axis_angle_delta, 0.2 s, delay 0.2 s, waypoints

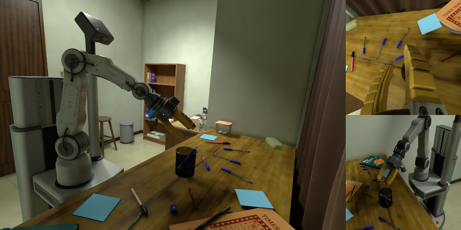R 468 253 188, 67 41 -61, 44 -89 -12, 46. Camera 814 -390 403, -54 82 -21, 83 56 5

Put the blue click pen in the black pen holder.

position: -1.1 -0.7 4.3; rotation: -0.52 0.86 0.00 13.6; gripper: 10.1
